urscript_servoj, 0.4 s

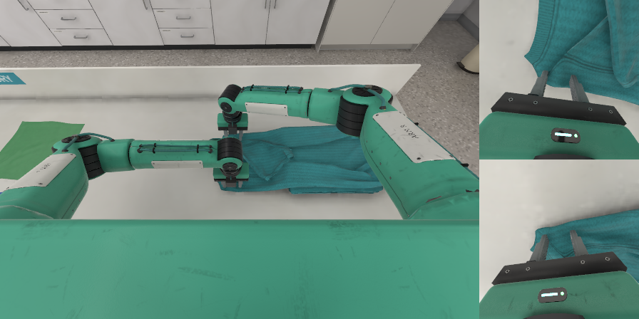R joints 71 8 -100 69 76 -73 65, 613 25 817, 0 -1 -100, 0 -100 1, 45. L joints 54 24 -91 110 54 -87 88, 405 27 816, -1 0 -100, 1 -100 0, 45. Torso joints 718. Base. Head 0 60. Camera 121 1 1491, 50 0 -87, 0 -100 0
servoj([1.2388, 0.1350, -1.7417, 1.2074, 1.3248, -1.2658, 1.1418]) # right
rq_move(150) # right
servoj([0.9399, 0.4209, -1.5891, 1.9263, 0.9381, -1.5178, 1.5384]) # left
rq_move(150) # left
set_torso([0.718])
set_base([0.000, 0.000, 0.0000])
set_head([0.0008, 1.0487])

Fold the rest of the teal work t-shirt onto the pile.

servoj([1.2341, 0.1368, -1.7408, 1.2047, 1.3233, -1.2589, 1.1381]) # right
rq_move(159) # right
servoj([0.9381, 0.4188, -1.5905, 1.9208, 0.9375, -1.5169, 1.5361]) # left
rq_move(159) # left
set_base([0.000, 0.000, 0.0004])
set_head([0.0008, 1.0463])
